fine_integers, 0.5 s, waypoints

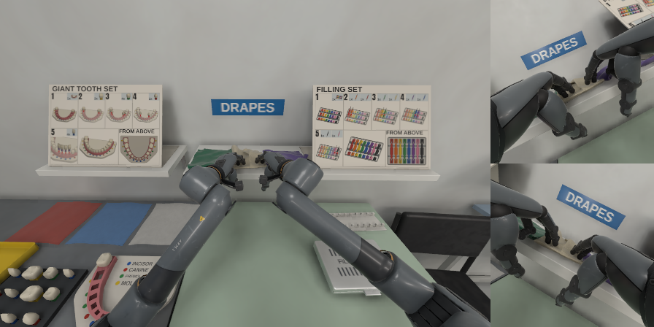R 673 -59 1105, 46 28 -84, 86 8 50, 90, tips 16 -7 123, 28 100 125, 6 100 125, -13 41 67. L 667 22 1107, 51 -35 -79, -83 6 -56, 75, tips 17 -1 124, 28 -93 125, 6 -92 125, -13 -41 66. Base. Head 0 30. Camera 141 0 1452, 87 0 -50, 0 -100 0
67291,-5947,110526,18575,21768,7968,9003,1628,-664,12340,2843,9970,12473,560,10009,12466,-1313,4056,6663,66681,2167,110696,-18138,21546,-9328,7462,1668,-131,12350,2774,-9251,12499,560,-9234,12459,-1315,-4068,6647,0,0,0,10,5219

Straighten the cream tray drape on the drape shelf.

67211,-5871,110082,18559,21756,7989,8942,1643,-650,12345,2876,9962,12476,560,10021,12466,-1327,4019,6671,66700,2041,110399,-18140,21547,-9325,7488,1700,-202,12349,2757,-9271,12497,560,-9267,12459,-1325,-4067,6657,5,1,0,10,5223
